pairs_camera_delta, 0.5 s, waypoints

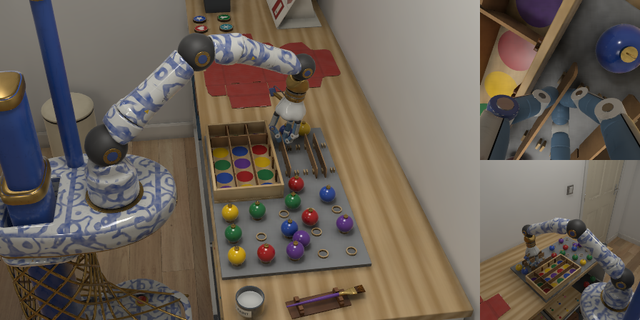R 131 -66 1880, -17 78 61, 98 6 20, 0, tips 0 -10 147, 5 4 147, -6 4 146. Base. Camera 1191, 0 -78 -63

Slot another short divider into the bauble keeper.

position x=-51 y=-37 z=-45 rotation rx=+1.1 ry=-17.8 rz=-16.7 grip=-1 thumb thumb_x=+0 thumb_y=+11 thumb_z=-5 index index_x=-13 index_y=-9 index_z=-9 middle middle_x=+13 middle_y=-8 middle_z=-8 | base forward=+0 left=+0 turn_left=+0.0
